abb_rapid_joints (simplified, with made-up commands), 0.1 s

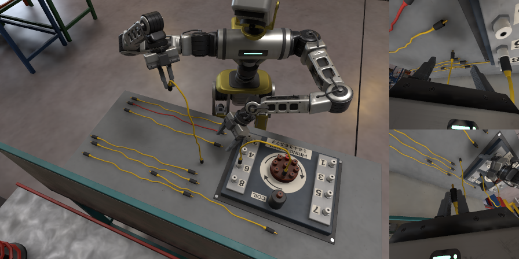R joints 117 83 -68 121 112 -104 20, 332 -315 412, 40 19 -90, -44 90 0, 15. L joints 87 15 -103 111 59 -51 44, 380 -109 131, 25 -51 -82, 90 44 0, 84. Torso joints 447. Base. Camera 985 -141 1033, -59 -9 -80, -7 100 -5
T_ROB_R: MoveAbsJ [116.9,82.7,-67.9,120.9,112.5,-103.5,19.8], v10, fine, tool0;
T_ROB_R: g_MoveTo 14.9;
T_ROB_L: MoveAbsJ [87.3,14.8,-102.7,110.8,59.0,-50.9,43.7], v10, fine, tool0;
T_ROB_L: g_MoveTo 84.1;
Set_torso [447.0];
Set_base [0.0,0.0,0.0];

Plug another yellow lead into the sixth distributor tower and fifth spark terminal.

T_ROB_R: MoveAbsJ [117.5,81.1,-67.4,121.4,113.4,-103.8,21.8], v80, fine, tool0;
T_ROB_R: g_MoveTo 0.0;
T_ROB_L: MoveAbsJ [83.5,10.1,-105.6,103.9,55.0,-47.7,44.3], v300, fine, tool0;
Set_base [-0.1,0.0,0.0];
